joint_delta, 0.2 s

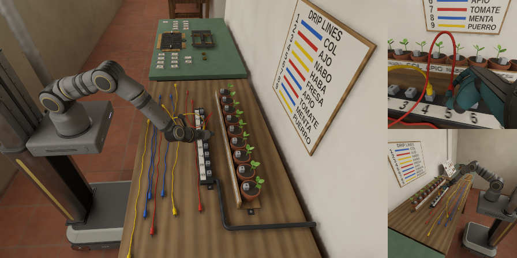R joints 13 58 -2 86 106 37 -81, 635 -3 871, 18 66 -73, 97 -22 4, 3, tips 16 28 90, 15 49 91, 5 38 53. Torso joints 592. Base. Camera 540 -722 1613, 4 71 -70, 100 -6 0

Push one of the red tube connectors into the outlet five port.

R500503500499502499498497t500509496i502492496m500500500 B500500500
